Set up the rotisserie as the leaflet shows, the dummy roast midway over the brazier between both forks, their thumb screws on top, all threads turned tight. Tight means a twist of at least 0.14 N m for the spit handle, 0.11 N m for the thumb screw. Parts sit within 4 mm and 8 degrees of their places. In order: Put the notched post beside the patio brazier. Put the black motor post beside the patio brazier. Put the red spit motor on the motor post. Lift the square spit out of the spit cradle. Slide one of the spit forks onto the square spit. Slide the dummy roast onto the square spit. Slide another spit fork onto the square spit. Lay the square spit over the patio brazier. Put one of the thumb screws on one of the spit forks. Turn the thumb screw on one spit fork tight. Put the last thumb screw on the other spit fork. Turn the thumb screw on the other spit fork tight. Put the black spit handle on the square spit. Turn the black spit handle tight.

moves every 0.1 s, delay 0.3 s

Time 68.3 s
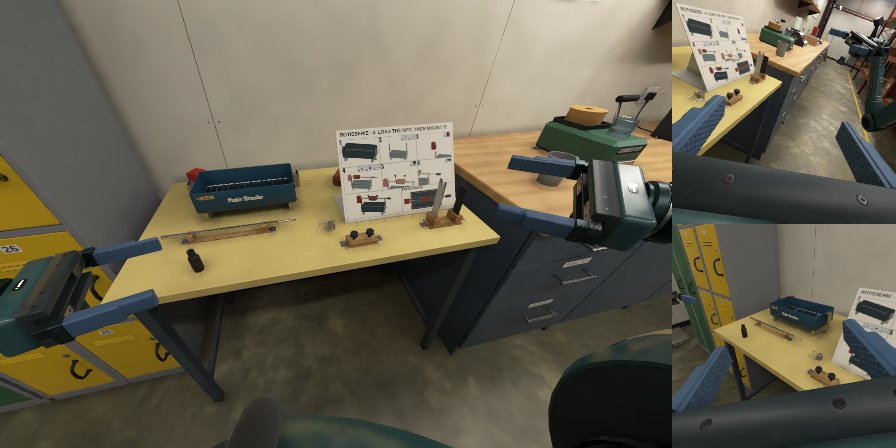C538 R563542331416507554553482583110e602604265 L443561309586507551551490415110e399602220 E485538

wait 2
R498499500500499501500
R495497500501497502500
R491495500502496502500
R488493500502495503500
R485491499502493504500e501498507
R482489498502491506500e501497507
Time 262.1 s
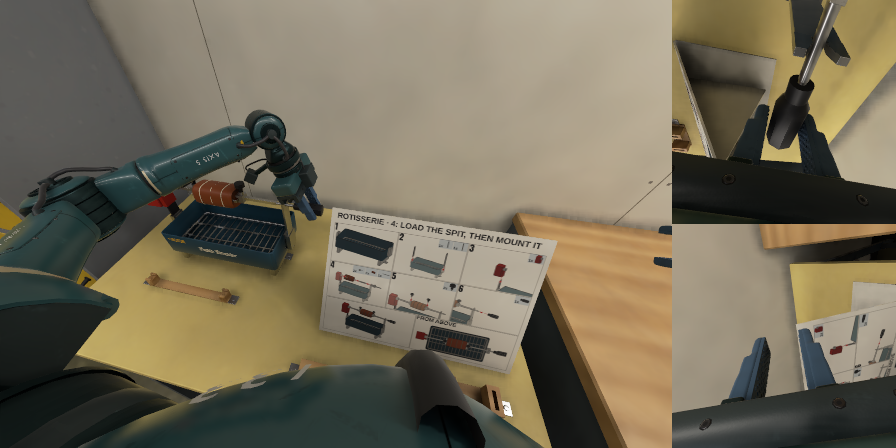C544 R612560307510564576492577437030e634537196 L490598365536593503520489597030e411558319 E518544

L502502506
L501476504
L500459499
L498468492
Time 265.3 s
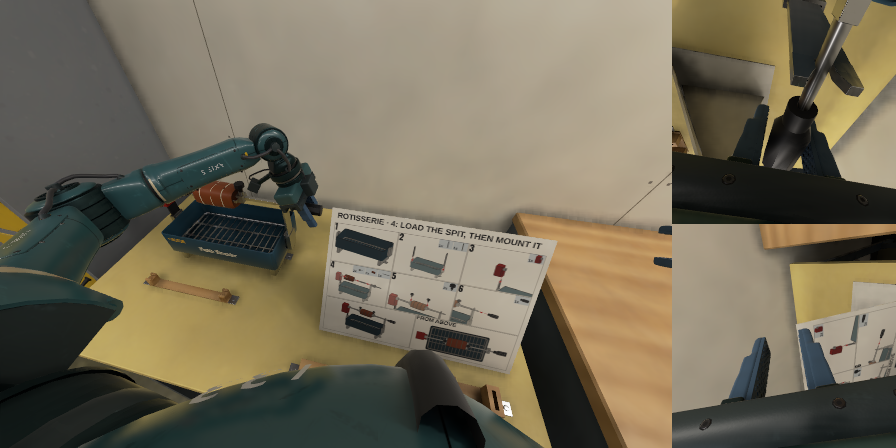C544 R612560307510564576492577437030e634537196 L490603366536593503521489597031e411560318 E518544

L491466501
L492474499
L497491499
hold
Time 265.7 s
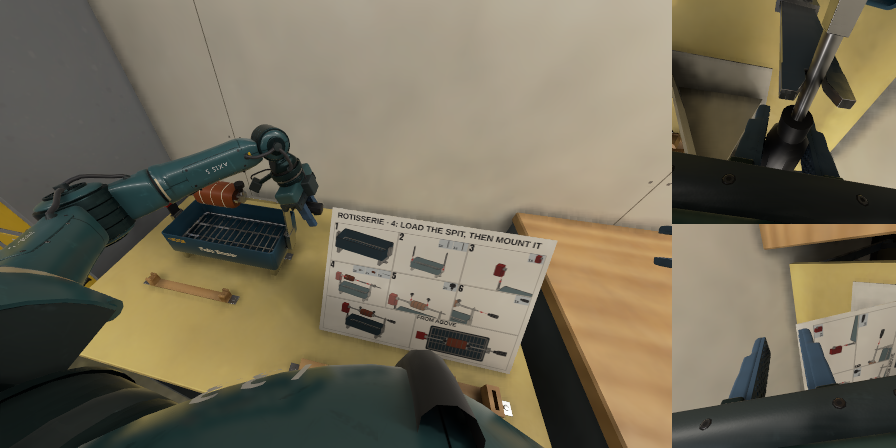C544 R612560307510564576492577437030e634537196 L490605368535594502521490597029e412561319 E518544

hold
L500500500500500500471
hold
hold
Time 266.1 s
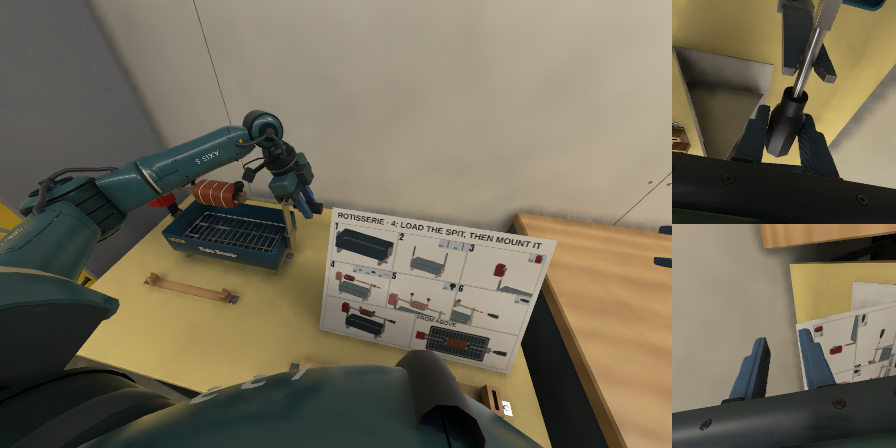C544 R612560307510564576492577437030e634537196 L488598367535594502521490597029e411558319 E518544

hold
hold
L500501500494500501500
L499500499487500503500
L499500498482500504500
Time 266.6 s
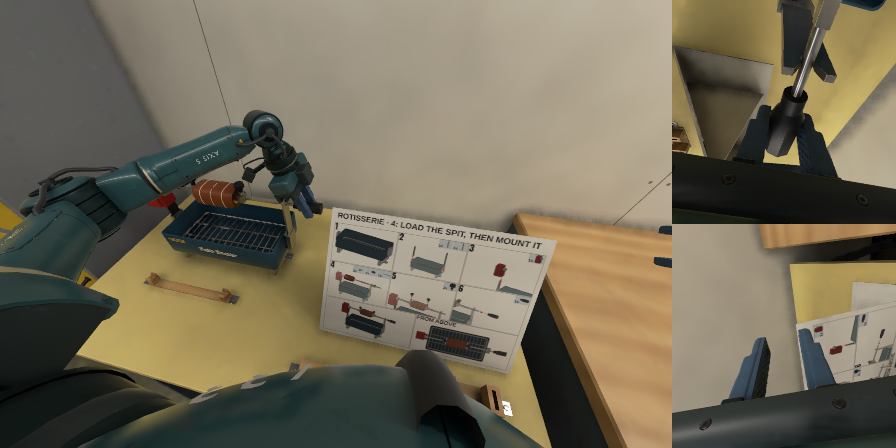C544 R612560307510564576492577437030e634537197 L488598367535594502521490597027e411558319 E518544

L500500498481500504500
L499500498482500504500
L499500498482500504500
L499499498482500504500
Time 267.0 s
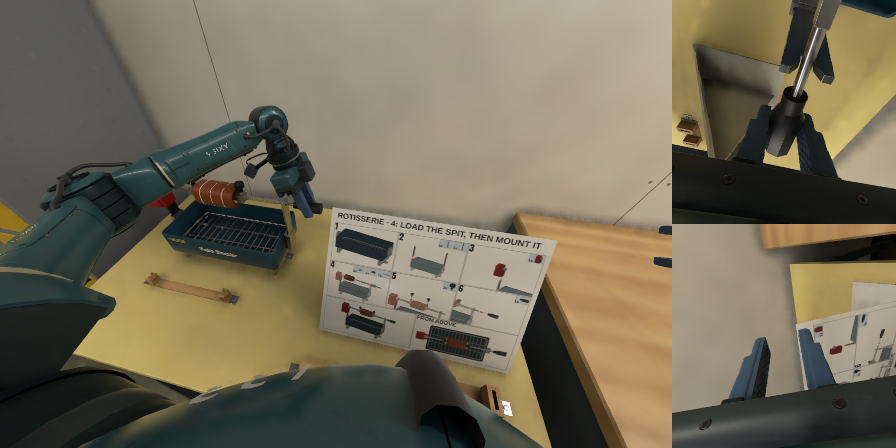C544 R612560307510564576492577437030e634537197 L488598367533594490521503598027e416558322 E518544

L499499498482500504500
L500499498482500504500e531492510
L500499498482500504500e532487509
L499499499487500503500
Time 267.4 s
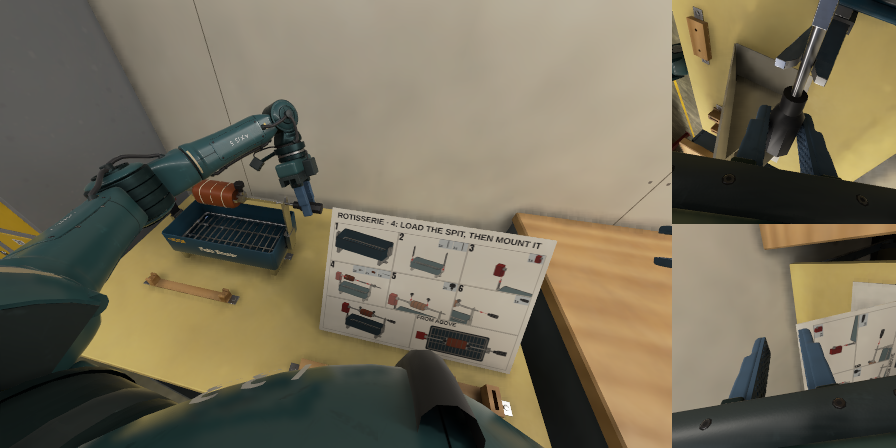C544 R612560307510564576492577437030e634537197 L487598366527588461520535592027e428557327 E518544

hold
hold
L500500500500500500510
L500500500500500500506
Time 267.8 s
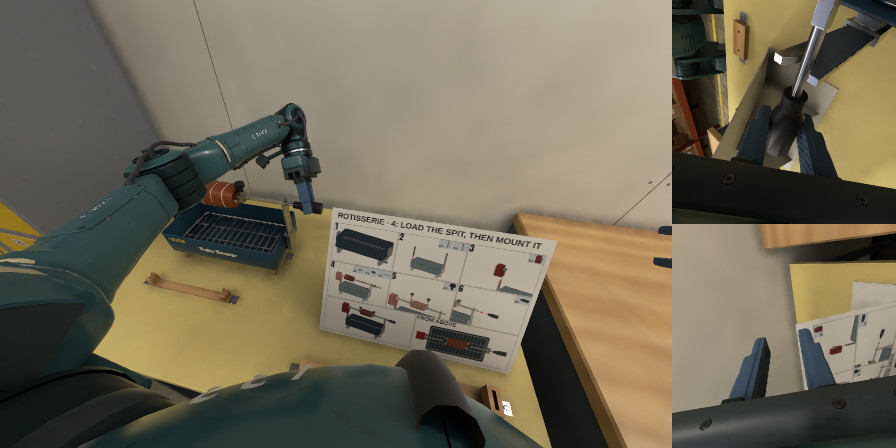C544 R612560307510564576492577437030e634537197 L487597365523578441517556581027e440553331 E518544

hold
hold
hold
L500501501508500499500
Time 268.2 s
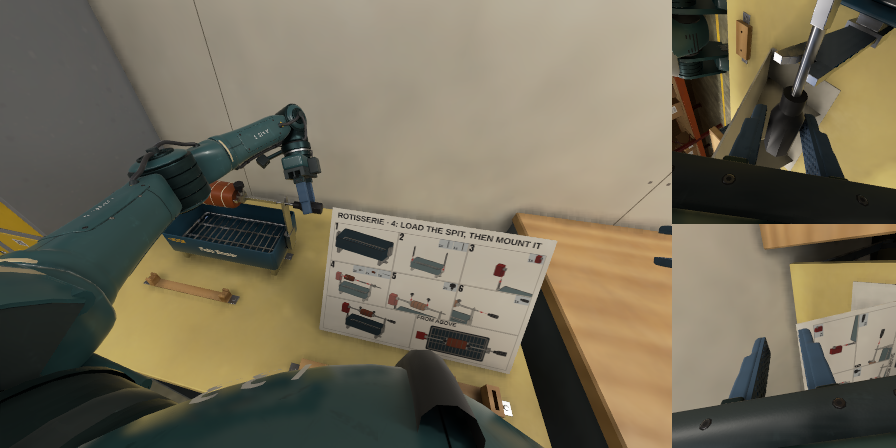C544 R612560307510564576492577437030e634537197 L487597365522577440517558580034e441553331 E518544

L501503502519500496500
L500502502526500494500
L501501503529500493500
L502501503530500492500
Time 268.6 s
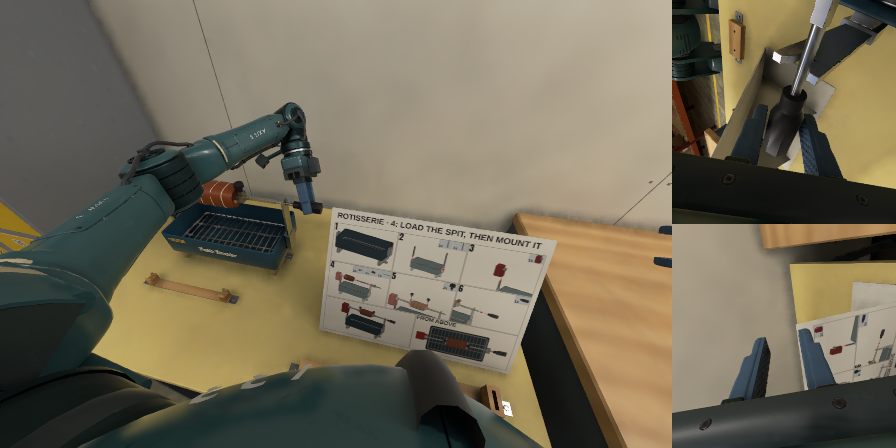C544 R612560307510564576492577437030e634537196 L487598365523579443517554582033e438553331 E518544

L503501503530500492500
L503496499525500494496
L505491491513501497500
L506497489
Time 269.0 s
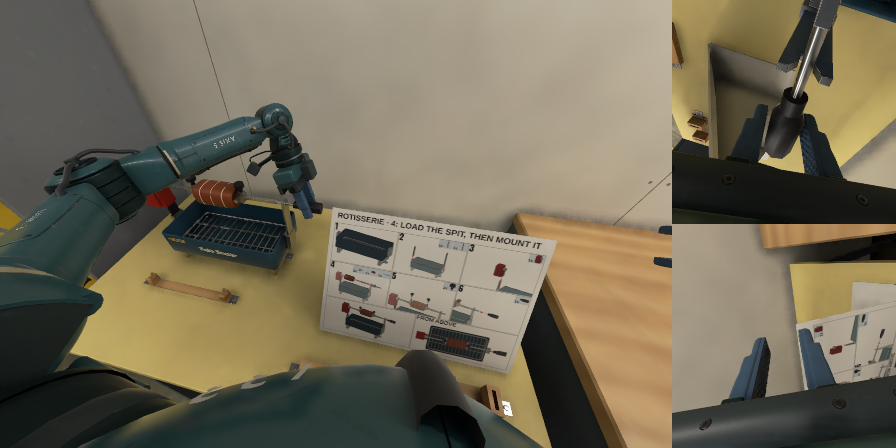C544 R612560307510564576492577437030e634537197 L488599367531593481520513597033e418553324 E518544

L505513494
L503527497
L501535498498500500500
L501532500
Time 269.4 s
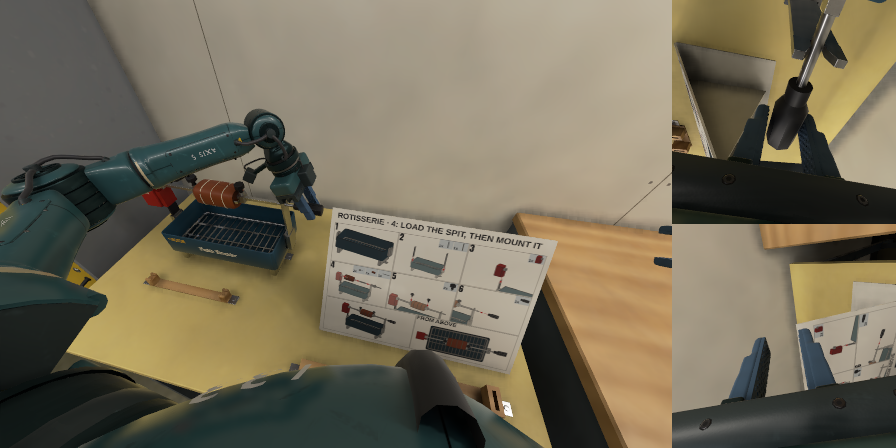C544 R612560307510564576492577437030e634537196 L489597365535593503521489597030e409553319 E518544

L501517504
L501496505
L500468502
L499460495
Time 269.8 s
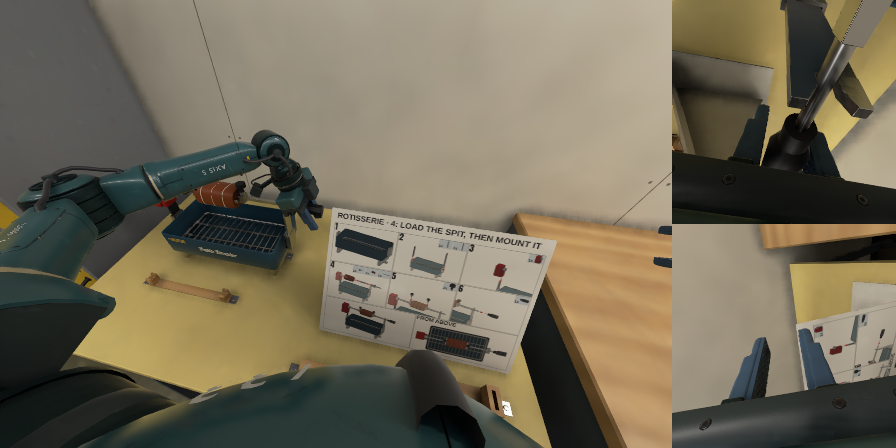C544 R612560307510564576492577437030e634537196 L491608367536593503521489597030e410557319 E518544

L498474490
L497498490
L499518496
L500531498e501507499
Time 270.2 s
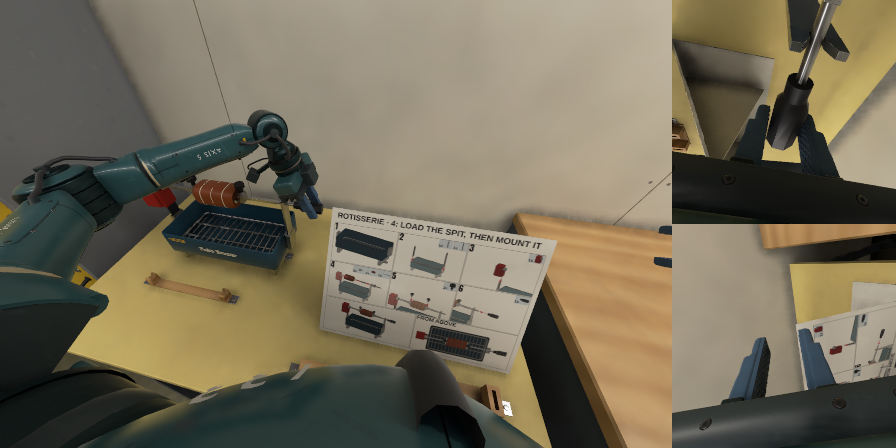C544 R612560307510564576492577437030e634537197 L490596366536593503521489597029e411554320 E518544

L500538498
L500532501
L501519504
L499499505
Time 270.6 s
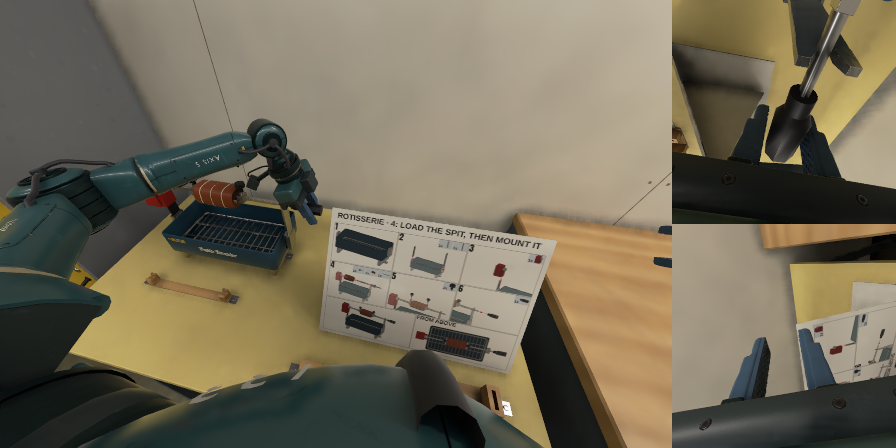C544 R612560307510564576492577437030e634537197 L490602366537593504520487597031e409554319 E518544

L493473503
L490467500
L494481499
hold
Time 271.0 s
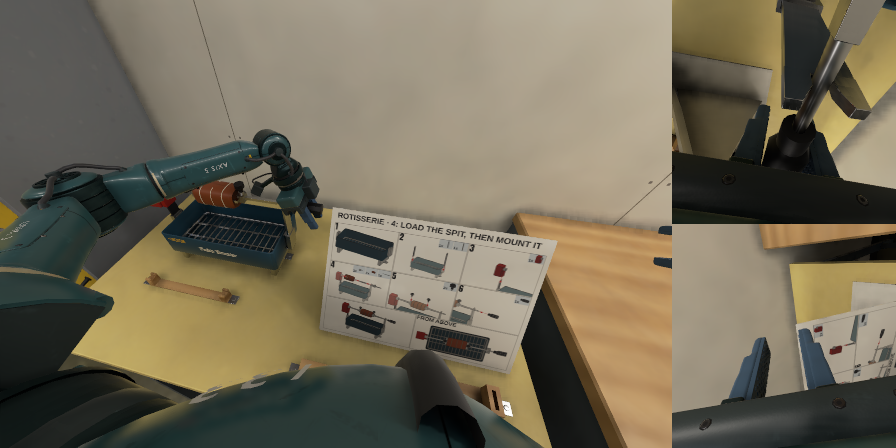C544 R612560307510564576492577437030e634537196 L490607367536593502521490597029e411556320 E518544

hold
hold
hold
L500500500500500500471
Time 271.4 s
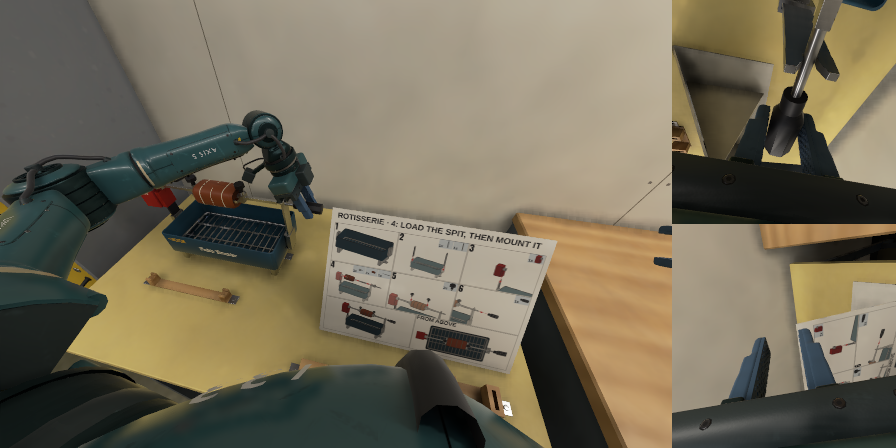C544 R612560307510564576492577437030e634537196 L488598367536593502521490597029e409553319 E518544

hold
hold
hold
L500500500499500501500
L500500499493500502500
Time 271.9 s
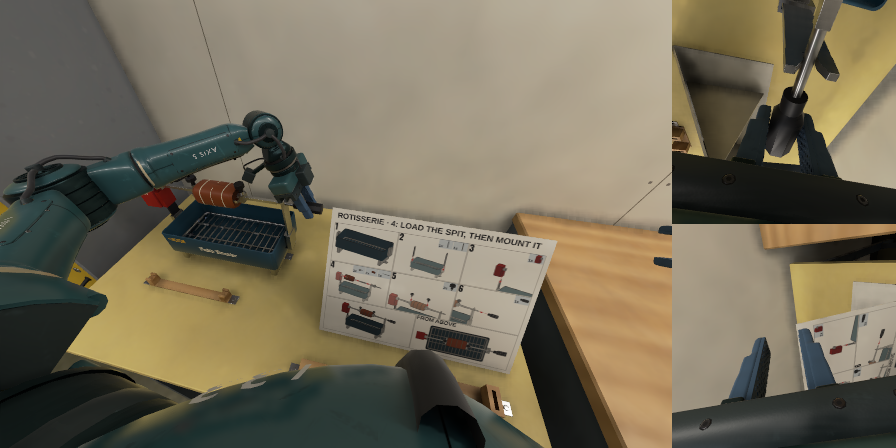C544 R612560307510564576492577437030e634537197 L488598367536593502521490597027e409553320 E518544

L499500499486500503500
L499500498482500504500
L499500498481500505500
L499500497481499505500
L499499497481499505500
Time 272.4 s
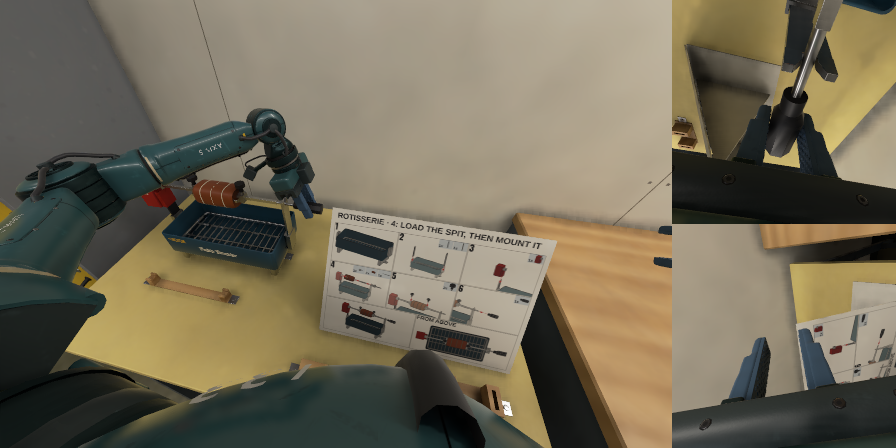C544 R612560307510564576492577437030e634537197 L488598367534594492521501598027e413553322 E518544

L499499498480500505500
L499499498480500505500
L499499498481499504500
L499499498482499504500
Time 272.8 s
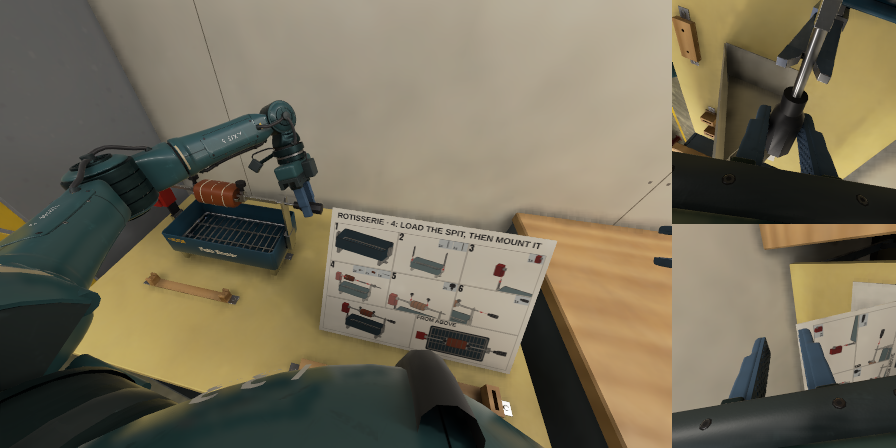C544 R612560307510564576492577437030e634537197 L488598366528590468520528594027e423553327 E518544

L499499499488500503500
L499500499495500502500
hold
L499500500
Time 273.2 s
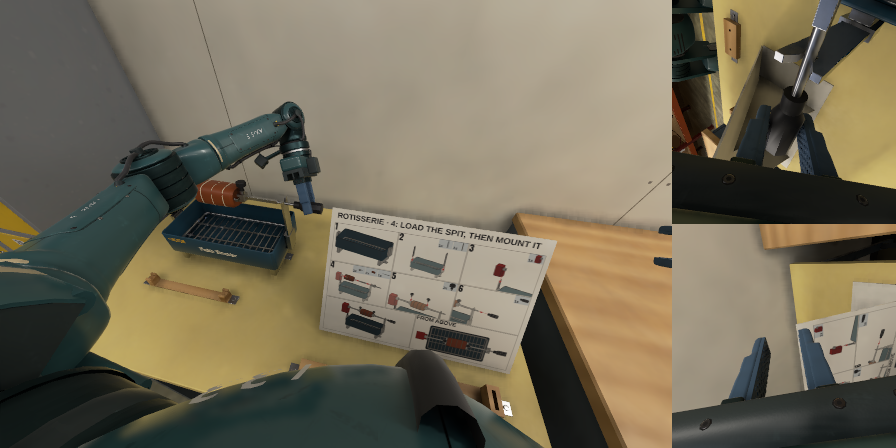C544 R612560307510564576492577437030e634537197 L488598365524581446518551584027e438553331 E518544

hold
L500500500499499500510
hold
hold
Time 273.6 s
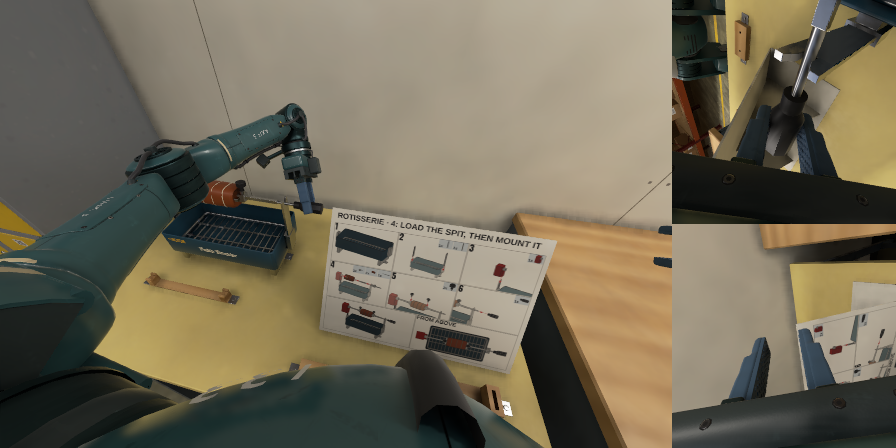C544 R612560307510564576492577437030e634537197 L487597365522577441518557580027e440553331 E518544

L500500500
hold
hold
L496483509507500499510
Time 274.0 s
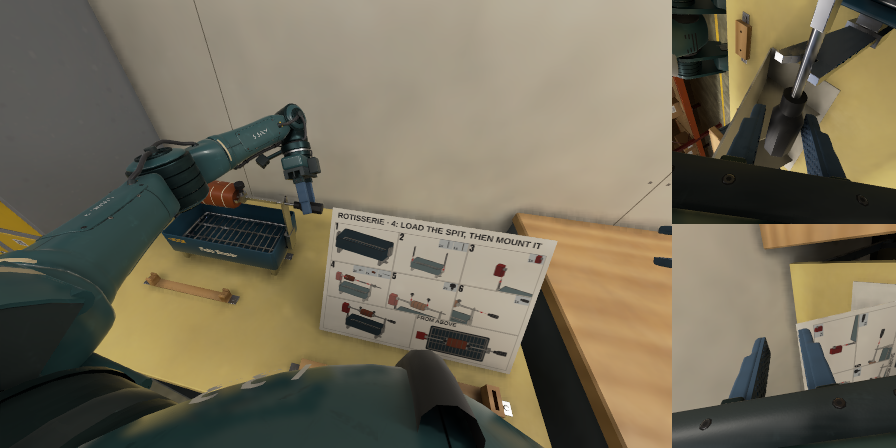C544 R612560307510564576492577437030e634537197 L487597365523577440517557580037e440553331 E518544

L491466516514500497513
L487457503513500497500e464475495
L486457483507500498500e458477491
L487458471e460476489
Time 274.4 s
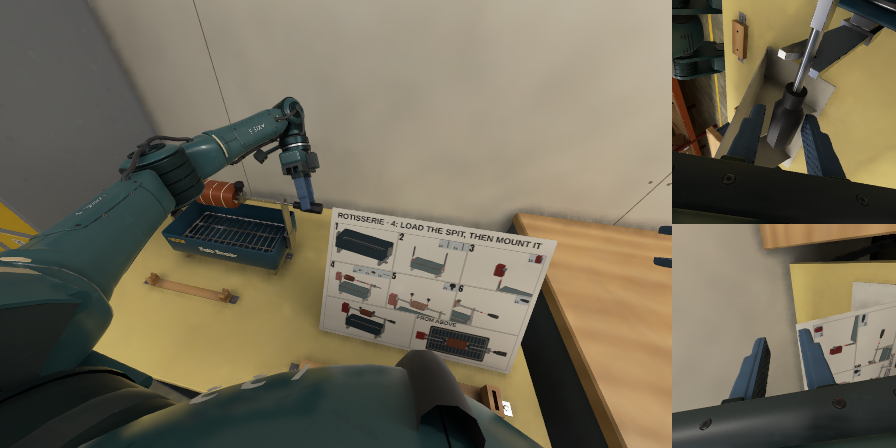C544 R612560307510564576492577437030e634537196 L487595366523579443517554582037e439551331 E518544

L489462468500500500500e467481488
L493476478e481490492
Le494497497
hold
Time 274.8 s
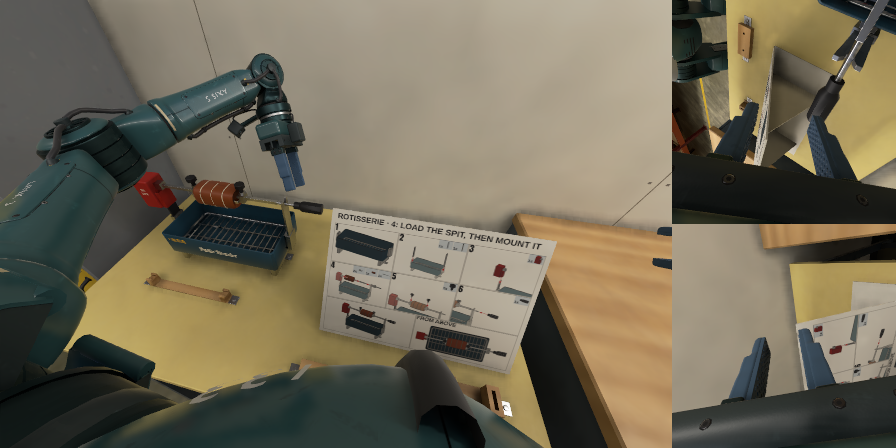C544 R612560307510564576492577437030e634537196 L481577362525585454519542589050e423541328 E518544

L500501500
hold
hold
hold
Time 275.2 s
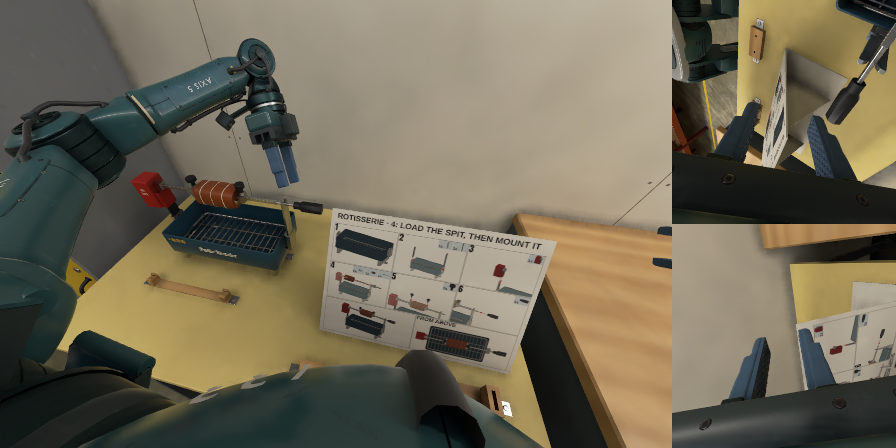C544 R612560307510564576492577437030e634537196 L479571356525585454518543589050e418539325 E518544

hold
hold
hold
hold
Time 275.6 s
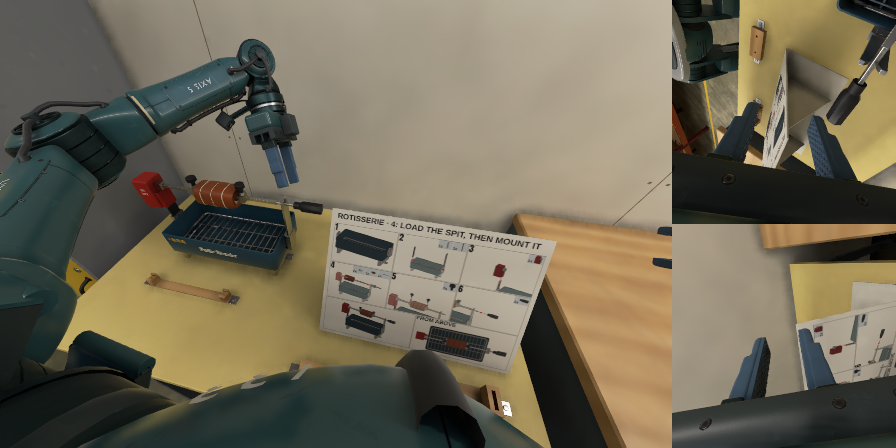C544 R612560307510564576492577437030e634537196 L479571356525585454519543588050e418539326 E518544

hold
hold
hold
hold
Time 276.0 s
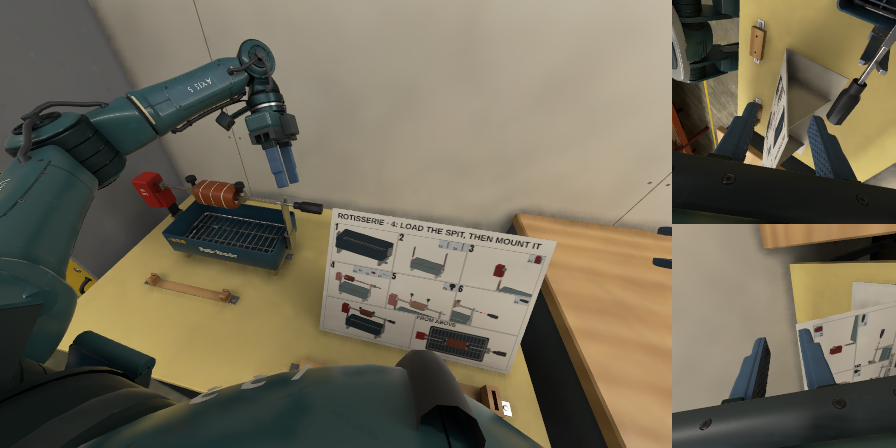C544 R612560307510564576492577437030e634537196 L479571356525585454519543588050e418539326 E518544

done
